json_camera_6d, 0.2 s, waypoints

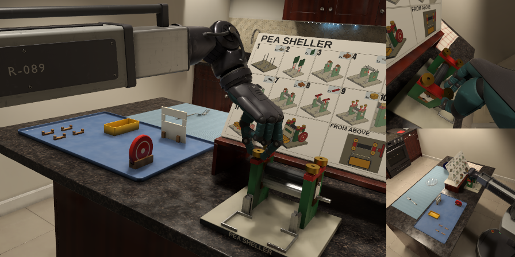R 133 44 715, -8 95 30, 80 24 -55, 18, tips 15 31 122, 24 63 123, 6 64 123, -9 32 78, -18 32 70. Base. Camera 381, 7 -95 -29
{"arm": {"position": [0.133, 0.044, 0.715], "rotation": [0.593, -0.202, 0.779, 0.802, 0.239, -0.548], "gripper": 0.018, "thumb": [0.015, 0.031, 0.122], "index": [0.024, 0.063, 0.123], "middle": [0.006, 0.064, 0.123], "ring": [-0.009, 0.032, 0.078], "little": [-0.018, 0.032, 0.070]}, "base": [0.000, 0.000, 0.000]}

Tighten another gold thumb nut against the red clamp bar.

{"arm": {"position": [0.133, 0.043, 0.715], "rotation": [0.593, -0.202, 0.779, 0.801, 0.239, -0.548], "gripper": 0.001, "thumb": [0.019, 0.063, 0.106], "index": [0.021, 0.045, 0.117], "middle": [0.006, 0.048, 0.115], "ring": [-0.009, 0.031, 0.075], "little": [-0.017, 0.031, 0.066]}, "base": [0.000, 0.000, 0.000]}
